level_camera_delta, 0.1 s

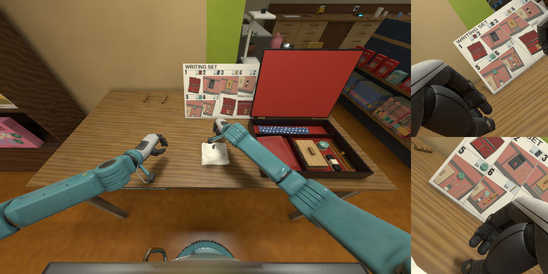R 53 511 472, -19 95 26, -4 -27 96, 19, tips 15 30 124, 21 63 125, 4 64 125. L -173 457 346, 25 85 46, -13 50 -85, 4, tips 15 -37 124, 21 -57 126, 4 -56 125. Base. Head 0 49. Camera 1363, 0 75 66, 100 0 0

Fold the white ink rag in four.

R500497496503501500507t500494500i500506500m500506500 L500500500500500500499t500500500i500500500m500499500
